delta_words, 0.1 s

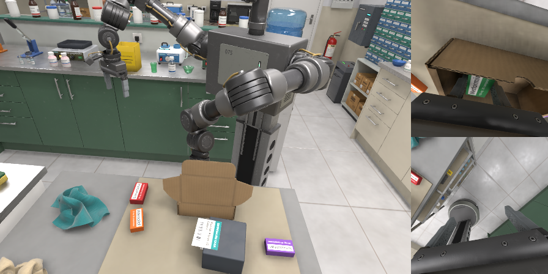R -349 407 950, 0 100 0, -77 0 64, 110. L -4 648 591, -3 91 -40, 100 0 -7, 47. Camera 682, 2 55 83, 100 -4 0

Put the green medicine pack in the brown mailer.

R right 0 L right 0 open 15
